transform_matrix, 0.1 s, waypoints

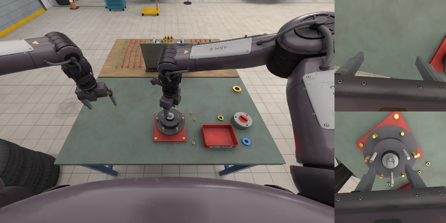R 481 -14 191, 0 0 -100, 87 -50 0, 62. L 494 322 216, 0 0 -100, 18 -98 0, 110. Base. Head 0 55. Camera 129 2 684, 57 0 -82, 0 -100 0
right matrix: 0.498 0.867 -0.003 0.481 0.867 -0.498 -0.004 -0.014 -0.005 -0.001 -1.000 0.191; gripper: 0.062
left matrix: 0.983 0.181 0.000 0.494 0.181 -0.983 -0.002 0.322 -0.001 0.002 -1.000 0.216; gripper: 0.110
base: 0.000 0.000 0.000
head: -0.001 0.961

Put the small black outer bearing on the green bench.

right matrix: 0.509 0.861 0.001 0.481 0.861 -0.509 -0.002 -0.014 -0.001 0.002 -1.000 0.171
left matrix: 0.983 0.181 0.002 0.494 0.181 -0.983 -0.002 0.322 0.002 0.003 -1.000 0.216
head: 0.001 0.962
